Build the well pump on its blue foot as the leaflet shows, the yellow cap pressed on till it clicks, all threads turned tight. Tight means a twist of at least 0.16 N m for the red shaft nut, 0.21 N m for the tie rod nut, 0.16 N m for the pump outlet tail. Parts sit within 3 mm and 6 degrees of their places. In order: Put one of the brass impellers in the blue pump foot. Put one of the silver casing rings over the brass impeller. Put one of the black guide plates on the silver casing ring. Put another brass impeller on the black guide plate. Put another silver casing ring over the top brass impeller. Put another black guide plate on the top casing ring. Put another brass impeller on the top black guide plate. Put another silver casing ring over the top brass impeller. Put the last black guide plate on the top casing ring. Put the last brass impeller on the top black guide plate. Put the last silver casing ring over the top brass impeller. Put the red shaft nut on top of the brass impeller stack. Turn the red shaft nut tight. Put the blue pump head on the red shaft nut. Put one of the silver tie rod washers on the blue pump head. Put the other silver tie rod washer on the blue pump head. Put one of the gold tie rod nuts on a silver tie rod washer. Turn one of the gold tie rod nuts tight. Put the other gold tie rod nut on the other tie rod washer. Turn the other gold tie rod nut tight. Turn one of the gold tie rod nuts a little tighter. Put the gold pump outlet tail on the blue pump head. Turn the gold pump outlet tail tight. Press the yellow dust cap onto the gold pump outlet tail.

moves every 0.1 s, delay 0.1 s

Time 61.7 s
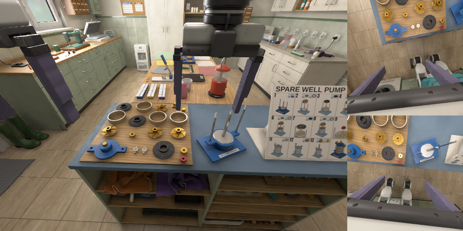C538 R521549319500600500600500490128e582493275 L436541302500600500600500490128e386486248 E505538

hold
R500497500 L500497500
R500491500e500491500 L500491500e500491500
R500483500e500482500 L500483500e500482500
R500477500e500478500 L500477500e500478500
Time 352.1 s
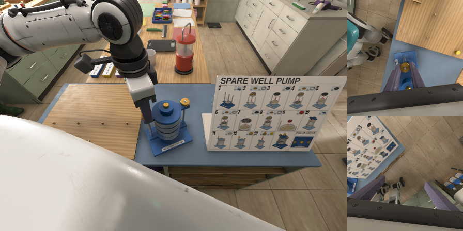C554 R620543259500600500561500421128e626509192 L480589312500600500463500593028e406534321 E523554

L500500500500521500490
hold
hold
hold
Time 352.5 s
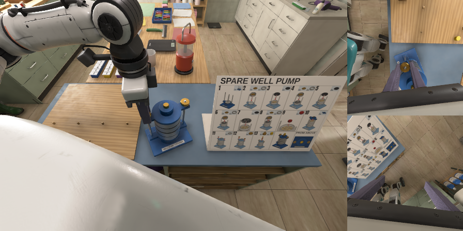C554 R620543259500600500561500421128e626509192 L480589312500600500486500599029e406534321 E523554

hold
hold
L500500500500501500514
hold
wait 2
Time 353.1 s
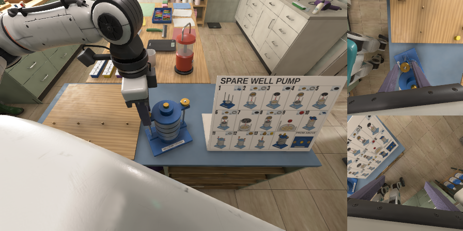C554 R620543259500600500561500421128e626509192 L480589312500600500486500599043e406534321 E523554

L500496500
L500489500
L501481501
L503475501
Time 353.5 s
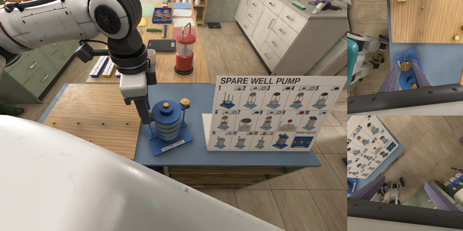C554 R620543259500600500561500421128e626509192 L480585312500600500487500599043e406533321 E523554

L507477503501497500500
L512488506501492500500
L517496508500487500500
L522500510499483500500e520494508
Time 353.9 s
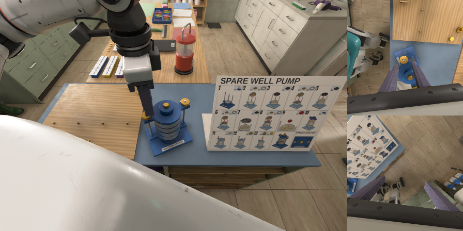C554 R620543259500600500561500421128e626509192 L484578314500600501478500598043e411530323 E523554

L525500510500481500500
L526500511500480500500
L525500511500480500500
L525500511501481499500
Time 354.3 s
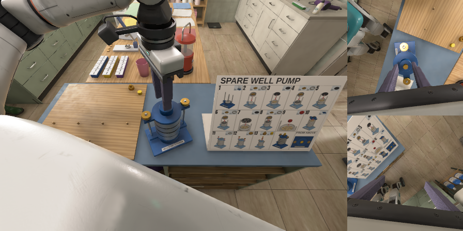C554 R620543259500600500561500421128e626509192 L495577318500600499451500587043e421527326 E523554

L525500511501481499500
L525500511500481500500
L523501510500483500500
L520502508501486499500
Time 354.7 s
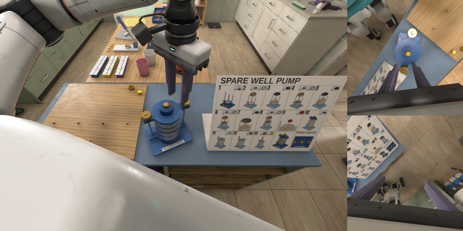C554 R620543259500600500561500421128e626509192 L506577323499600500428500569043e432526328 E523554

L514508506501490499500
L507517503
L502522502
L500520501
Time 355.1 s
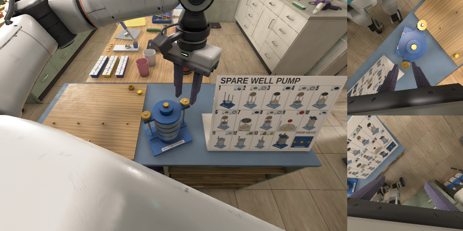C554 R620543259500600500561500421128e626509192 L511583325500600500420500560043e437528329 E523554

L500513500
L500505500
Le499498500
hold
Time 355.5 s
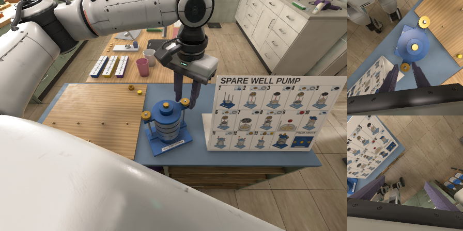C554 R620543259500600500561500421128e626509192 L511587325500600500420500561043e436531329 E523554

hold
L500500500500478500496
L500500500500456500500
L500500500500449500500
